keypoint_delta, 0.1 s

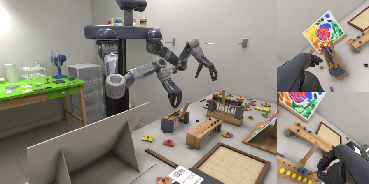R 195 361 922, 0 100 0, 60 0 -80, 3, tips 15 36 124, 24 54 125, 7 55 126, -10 43 56, -22 42 51. L 430 260 1145, 0 100 0, -71 0 70, 96, tips 15 12 123, 21 -106 124, 4 -106 125, -13 -107 122, -28 -104 102. Base. Camera 509, 0 29 96, 100 1 0

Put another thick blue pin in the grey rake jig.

R500504500503501496497501503t499507498i499498499m500494498r500500500l500500500 L500500500 B500500500
